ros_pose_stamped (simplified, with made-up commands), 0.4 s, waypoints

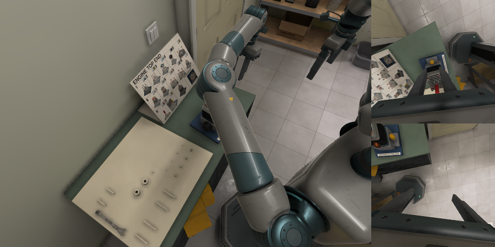R 354 -402 327, 0 0 -100, 0 -100 0, 128. L 593 -160 272, -1 18 -98, -100 -7 0, 40. Base. Camera 168 412 988, 44 -27 -86, -62 -78 -6
right_pose: {position: {x: 0.3535, y: -0.4019, z: 0.3271}, orientation: {x: -1.000, y: 0.000, z: 0.001, w: 0.001}}
right_gripper: {position: 0.1280}
left_pose: {position: {x: 0.5926, y: -0.1597, z: 0.2717}, orientation: {x: -0.730, y: 0.678, z: 0.065, w: 0.060}}
left_gripper: {position: 0.0403}
base: {forward: 0.0000, left: 0.0000, turn_left: 0.000}

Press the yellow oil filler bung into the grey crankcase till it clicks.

finished: true
